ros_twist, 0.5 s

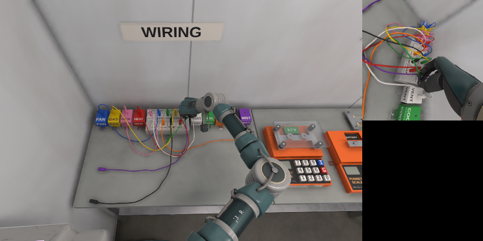R 655 -228 112, 27 -7 -96, 27 96 0, 2, tips 15 38 124, 24 56 125, 7 54 125, -10 40 67, -21 39 60. Base. Camera 114 -176 910, 54 -2 -84, -2 -100 1

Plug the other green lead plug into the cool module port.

twist: {linear: {x: 0.000, y: 0.000, z: 0.000}, angular: {x: 0.00, y: 0.00, z: 0.00}}
gripper: {position: 0.000}
thumb: {thumb_x: 0.000, thumb_y: 0.010, thumb_z: 0.001}
index: {index_x: 0.001, index_y: -0.013, index_z: -0.001}
middle: {middle_x: -0.001, middle_y: -0.008, middle_z: 0.001}
ring: {ring_x: 0.000, ring_y: 0.000, ring_z: 0.000}
little: {little_x: 0.000, little_y: 0.000, little_z: 0.000}
cmd_vel: {linear: {x: 0.000, y: 0.000}, angular: {z: 0.000}}
